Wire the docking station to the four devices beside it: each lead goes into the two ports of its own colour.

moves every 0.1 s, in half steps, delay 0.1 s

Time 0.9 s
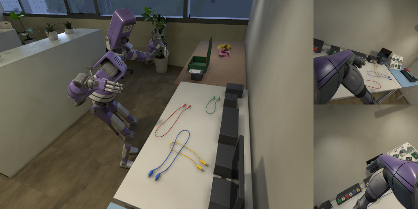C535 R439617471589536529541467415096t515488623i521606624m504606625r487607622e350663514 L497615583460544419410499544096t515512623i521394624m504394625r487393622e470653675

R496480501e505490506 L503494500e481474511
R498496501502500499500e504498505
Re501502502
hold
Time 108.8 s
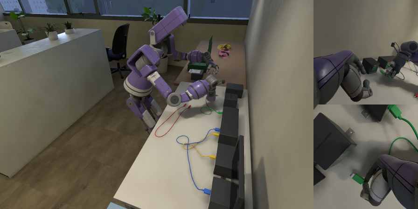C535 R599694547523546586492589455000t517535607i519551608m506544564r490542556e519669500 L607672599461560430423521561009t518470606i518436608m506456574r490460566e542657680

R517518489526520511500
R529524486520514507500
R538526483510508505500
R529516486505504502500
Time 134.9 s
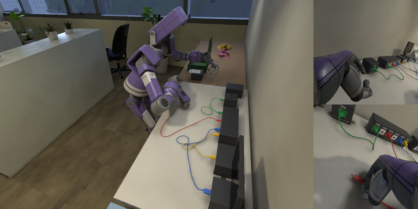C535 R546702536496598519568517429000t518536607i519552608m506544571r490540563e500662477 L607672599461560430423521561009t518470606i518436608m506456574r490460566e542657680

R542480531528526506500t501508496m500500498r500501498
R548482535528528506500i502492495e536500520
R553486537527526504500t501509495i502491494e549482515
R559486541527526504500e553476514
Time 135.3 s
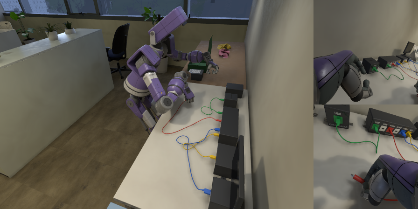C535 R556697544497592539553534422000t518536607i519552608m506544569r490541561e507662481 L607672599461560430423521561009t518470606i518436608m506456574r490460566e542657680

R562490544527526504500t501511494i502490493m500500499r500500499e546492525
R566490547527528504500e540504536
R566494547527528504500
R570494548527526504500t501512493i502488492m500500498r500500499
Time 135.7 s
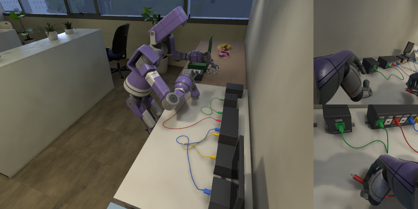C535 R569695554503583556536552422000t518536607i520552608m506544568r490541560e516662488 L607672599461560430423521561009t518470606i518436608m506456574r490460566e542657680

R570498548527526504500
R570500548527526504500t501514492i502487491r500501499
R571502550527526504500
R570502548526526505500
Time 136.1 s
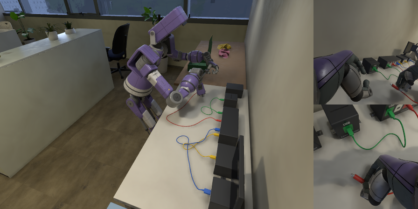C535 R583695564511572569521566428000t518536607i519552608m506544567r490542559e522665499 L607672599461560430423521561009t518470606i518436608m506456574r490460566e542657680

R572502547526528507500t502515491i503486490m500501499r500500499e529502551
R571504545528528506500t502516490i503485489e526500550
R568506542528528506500e523502549
R564508537528528506500
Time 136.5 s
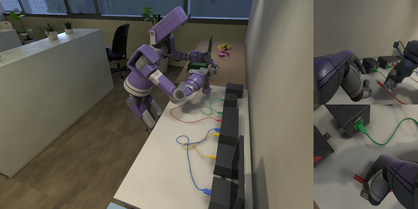C535 R600695575523556579503581442000t518537607i519552608m506545566r490542558e528666510 L607672599461560430423520561009t518470606i518436608m506456574r490460566e542657680

R563510534526528507500t502518489i504484488m500500499r500500499
R559510531526528507500
R553512525524526508500t502519488i504483487m500500498r500501499e514492531
R548512518524526506500e516484519
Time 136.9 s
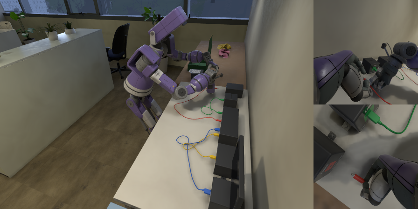C535 R612697582536542583487591459000t518537607i519552608m506545564r490542557e532665519 L607672599461560430423521561009t518470606i518436608m506456574r490460566e542657680

R549514511519520503500t503520487i505482485r500501499e523476515
R550514506514514503500e526470516
R532512500
R513502499
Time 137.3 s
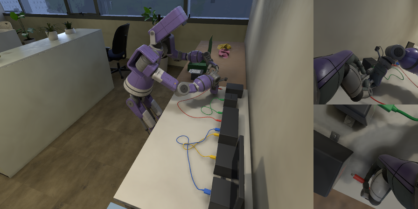C535 R622699583544535583481594471000t517537606i519552608m506545563r490543556e536660523 L607672599461560430423521561009t518470606i518436608m506456574r490460566e542657680

hold
hold
hold
hold
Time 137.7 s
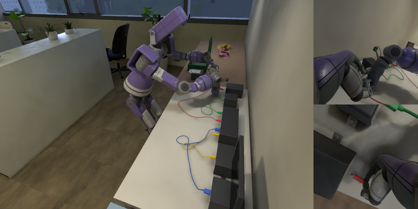C535 R622699583544535583481594470000t517537607i519552608m506545563r490543556e536660523 L607672599461560430423521561009t518470606i518436608m506456574r490460566e542657680

hold
hold
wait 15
R503500497498492494500e505492491
R507502495496484489500e509484484
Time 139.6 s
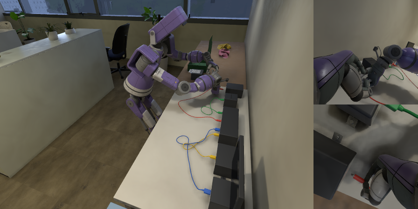C535 R622699583542535584485594469000t517537607i519552608m506545563r490543556e537659522 L607672599461560430423521561009t518470606i518436608m506456574r490460566e542657680

R508502493496488491500e509484486
R507500495e506488493
Re504492499
hold
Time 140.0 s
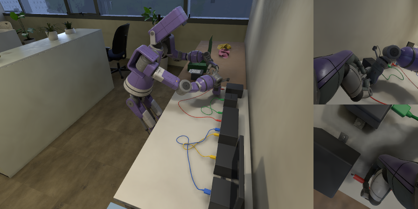C535 R623699582540534585489594468000t517537607i519552608m506545563r490543556e538657520 L607672599461560430423521561009t518470606i518436608m506456574r490460566e542657680

R500500500
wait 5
R503500501
R504500500e506492500
R510500498e511486500
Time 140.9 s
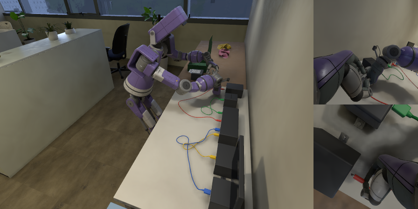C535 R624699582539534585489594468000t517537607i519552608m506545563r490543556e539656520 L607672599461560430423521561009t518470606i518436608m506456574r490460566e542657680

R515500494e511484502
R511498496e508488503
hold
hold
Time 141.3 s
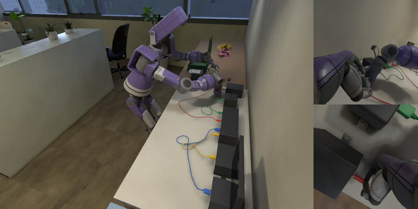C535 R625699582539534585489594467000t517537607i519552608m506545563r490543556e540654521 L607672599461560430423521561009t518470606i518436608m506456574r490460566e542657680

hold
R510500494501494504500
R515498490501490504500
R516496487501492502500e517472511
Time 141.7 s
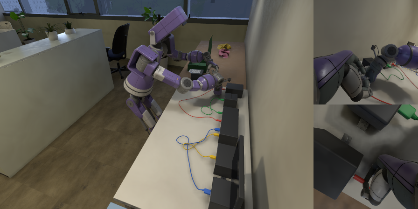C535 R626699582536534587488594468000t517537607i519552608m506545563r490543556e541652523 L607672599461560430423521561009t518470606i518436608m506456574r490460566e542657680

R518496486e514474503
R518496485e510480505
R515498488e509486505
Re505490502
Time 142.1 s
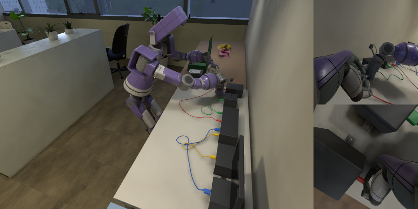C535 R627699581533534588489594468000t516537606i519552609m506545563r490543556e543649523 L607672599461560430423521561009t518470606i518436608m506456574r490460566e542657680

hold
hold
R515498488
R516498485
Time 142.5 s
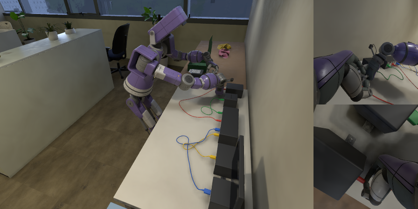C535 R627699581533534588489594468000t516538606i519552609m506545563r490543556e543648523 L607672599461560430423521561009t518470606i518436608m506456574r490460566e542657680

R518498485
hold
hold
hold
R508498488e504492488
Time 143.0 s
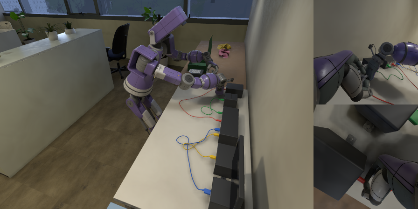C535 R627699581533534588489594468000t516538606i519552609m506545563r490543556e543648524 L606672599461560430423521561009t518470606i518436608m506456574r490460566e542657680

R500498496e500494478
R495500498e498496479
R494500500e499496486
R494500500
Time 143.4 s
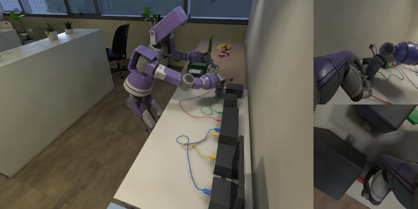C535 R627699581535534587489594468000t517538607i519552609m506545563r490543556e543647520 L607672599461560430423521561009t518470606i518436608m506456574r490460566e542657680

hold
hold
Rm500500499
Rt503513491i503488490m500500502r500499502
Rt501502497i500501496m500498504r500499505
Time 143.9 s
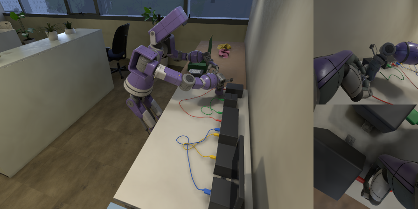C535 R627699581534534587489594468000t517537606i519552608m506544564r490543558e543647520 L607672599461560430423521561009t518470606i518436608m506456574r490460566e542657680

Rt501493500i499511499m500499509r500497507
Rt500492501i498512500m500500508r500498507
Rt500491501i499511501
Rt500497500i499508501
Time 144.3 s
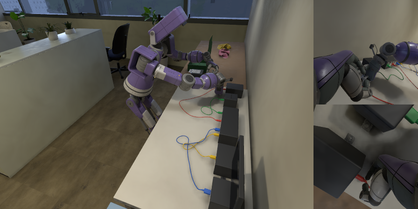C535 R626698582534534588489594467009t518529606i518561607m507544573r490540565e543647520 L607672599461560430423521561009t518470606i518436608m506456574r490460566e542657680

Ri499507501m500500502r500500501
Ri499507501
Re500496496
R496506491i499506501
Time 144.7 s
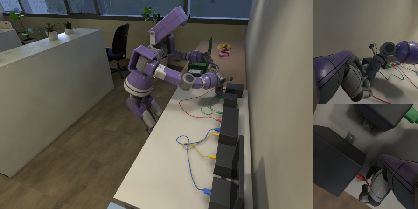C535 R626698582534535587489594467009t518530606i518564607m507544575r490540566e544646520 L607672599461560430423521561009t518470606i518436608m506456574r490460566e542657680

R486498475i499506501
R473488463504500500500
R468472461510492494500e475506426
R469460469516484487500i500498500
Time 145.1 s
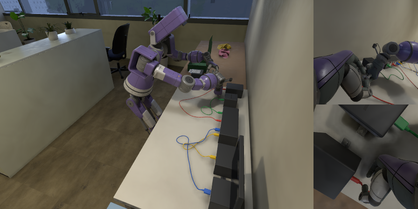C535 R621694575532530590493595471012t518530606i517569608m507544575r490540566e541647509 L607672599461560430423521561009t518470606i518436608m506456574r490460566e542657680

R472462472519480484500i501495500
R473472470522478480500
R472476462522480474500
R467476455521482470500
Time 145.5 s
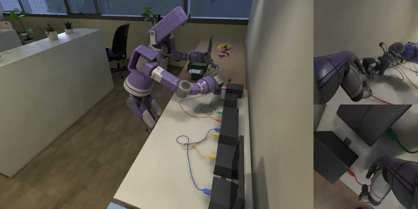C535 R616688570523515596508598483010t518529606i518564608m507544575r490540566e533651498 L607672599461560430423521561009t518470606i518436608m506456574r490460566e542657680

R463476450517484467500
R463478448513486467500
R460480443510488464500
R459482439507490463500
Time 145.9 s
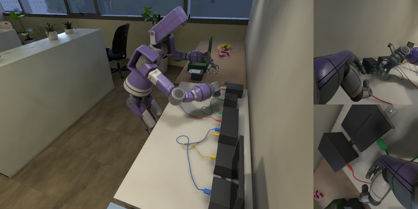C535 R606682557514500599536593495010t518529606i518564608m507544575r490540566e520657487 L607672599461560430423521561009t518470606i518436608m506456574r490460566e542657680

R457482435504492462500
R454482432500494461500
R454482432498496462500
R452484426495496461500
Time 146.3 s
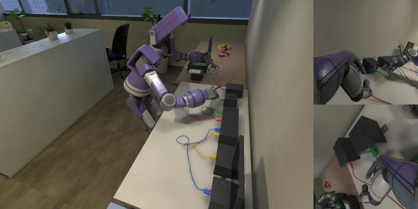C535 R597678543510497599561579496010t518530606i518564608m507544575r490540566e505660478 L607672599461560430423521561009t518470606i518436608m506456574r490460566e542657680

R454484426492496462500
R454486426488498464500
R453486428486498465500
R452488426484498465500
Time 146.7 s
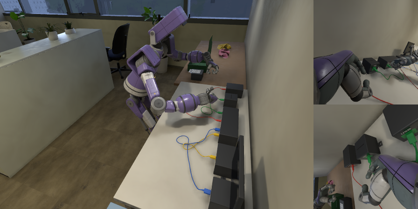C535 R588675529509503600577563492010t518530606i518564608m507544575r490540566e490660472 L607672599461560430423521561009t518470606i518436608m506456574r490460566e542657680

R452488426482496466500
R454488428481496467500
R455488429478496466500e441480482
R456490431477498468500
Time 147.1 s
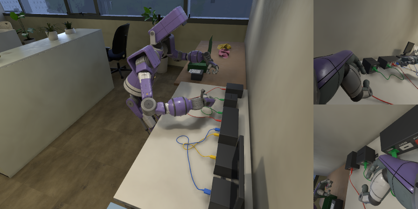C535 R578673514509515598590541486010t518530606i518564608m507544575r490540566e477657468 L607672599461560430423521561009t518470606i518436608m506456574r490460566e542657680

R459492434476498471500
R461492438476496471500
R463492444474494472500
R466494447472494472500
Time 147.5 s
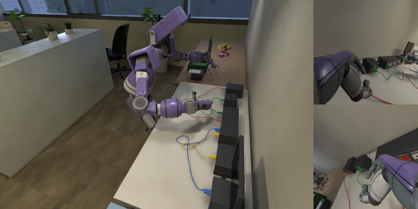C535 R569672499512533594597515482010t518530606i518564608m507544575r490540566e466653466 L607672599461560430423521561009t518470606i518436608m506456574r490460566e542657680

R470496451473494474500
R472496455473494474500
R475496465472494477500
R480498471472494479500
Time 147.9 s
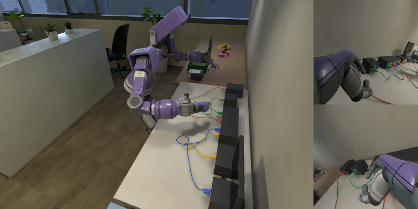C535 R564672491515547587599496485010t518530606i518564608m507544575r490540566e460651466 L607672599461560430423521561009t518470606i518436608m506456574r490460566e542657680

R485498478476494483500
R490500485482494486500e489492498
R491500488484496487500
R494502490485496489500
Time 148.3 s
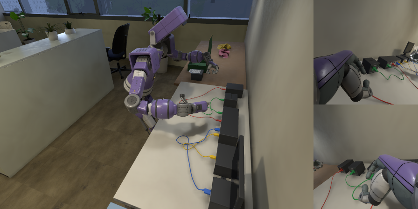C535 R562672487518558580598483490010t518530606i518564608m507544575r490540566e457649465 L607672599461560430423521561009t518470606i518436608m506456574r490460566e542657680

R495502493491498493500
hold
hold
hold
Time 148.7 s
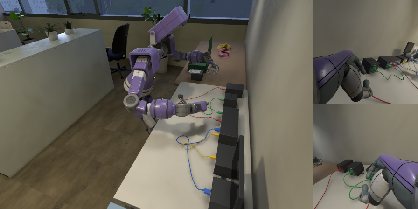C535 R561672486519560577597479492010t518530606i518564608m507544575r490540566e456649466 L607672599461560430423521561009t518470606i518436608m506456574r490460566e542657680

hold
hold
hold
hold
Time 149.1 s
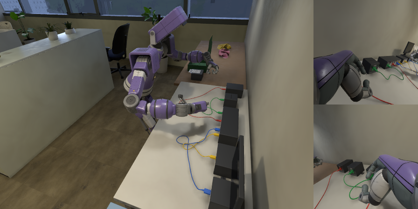C535 R561672486519560577597479492010t518530606i518564608m507544575r490540566e457649466 L607672599461560430423521561009t518470606i518436608m506456574r490460566e542657680

hold
hold
hold
hold
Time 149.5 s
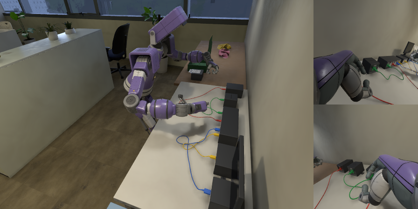C535 R561672486519560577597479492010t518530606i518564608m507544575r490540566e457649466 L607672599461560430423521561009t518470606i518436608m506456574r490460566e542657680

done
